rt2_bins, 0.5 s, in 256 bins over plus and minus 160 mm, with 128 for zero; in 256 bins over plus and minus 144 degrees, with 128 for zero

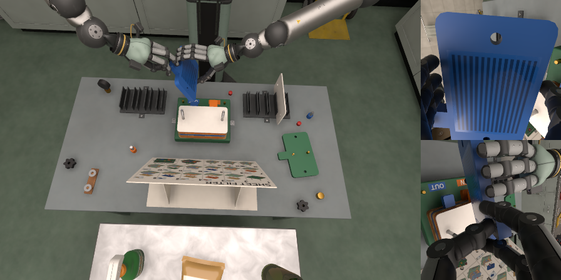R 494 -105 296, -11 76 -64, 0 65 76, 8, tips 0 -3 141, 23 -4 144, 0 23 149, -23 -11 138. L 441 -48 225, 7 -89 -45, 12 46 -88, 118, tips 0 69 145, 23 -67 147, 0 -67 147, -23 -67 147. Base. Camera 987 32 906, -37 1 -93, -4 100 3

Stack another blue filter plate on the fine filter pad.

0 128 128 128 128 128 128 255 128 128 128 128 128 128 128 128 128 128 128 128 128 128 128 128 128 128 73 128 106 131 128 140 130 128 139 130 128 140 130 128 128 128
